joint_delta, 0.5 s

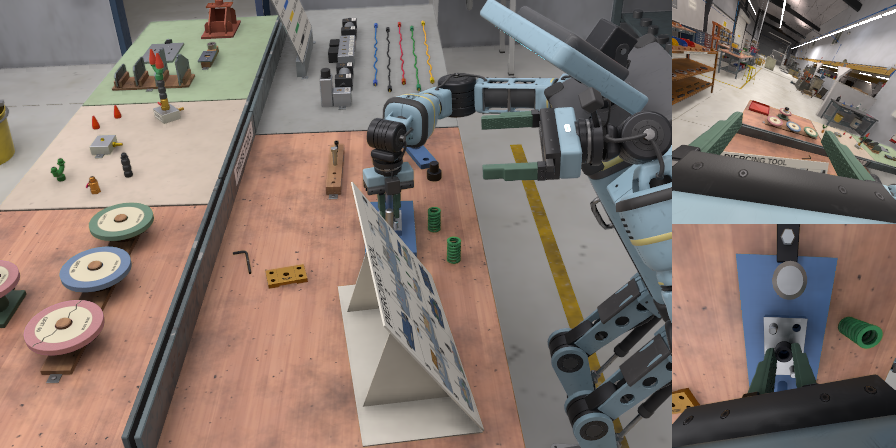R joints 113 27 -83 87 -95 94 135, 560 -128 65, 0 0 -100, -97 -25 0, 22. L joints 73 80 23 129 77 -76 -137, 412 410 513, 99 -11 -7, -10 -98 16, 110. Torso joints 373. Base. Camera 564 1382 1013, 7 -84 -54, -100 -4 -7

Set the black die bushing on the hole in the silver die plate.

R496502498503496495501488 B500500500
